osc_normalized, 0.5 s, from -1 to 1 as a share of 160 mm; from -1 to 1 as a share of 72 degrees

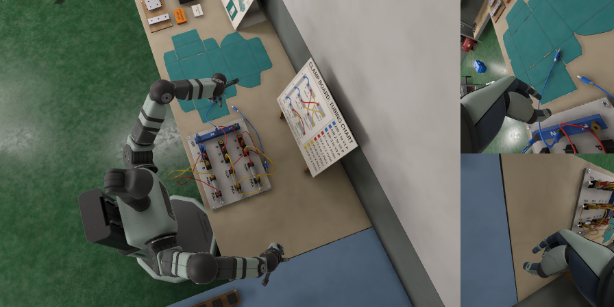R 496 -343 941, 64 -38 -67, -18 78 -60, 13, tips 13 22 105, 13 58 106, 5 36 62, -8 34 56. L 469 400 947, 6 -42 -91, 36 -84 41, 13, tips 12 -21 105, 12 -58 105, 5 -37 62, -8 -34 55. Base. Camera 316 -376 2408, 8 33 -94, 94 -33 -4

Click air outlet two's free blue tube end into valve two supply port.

[0.000, -0.001, -0.001, 0.000, 0.000, 0.000, 0.67, 0.000, 0.000, 0.000, 0.000, 0.000, 0.000, 0.000, 0.000, 0.000, 0.000, 0.000, 0.000, 0.064, 0.303, -0.184, 0.352, -0.248, 0.189, 0.66, 0.000, 0.000, 0.000, 0.000, 0.000, 0.000, 0.000, 0.000, 0.000, 0.000, 0.000, 0.000, 0.000, 0.000, 0.000]
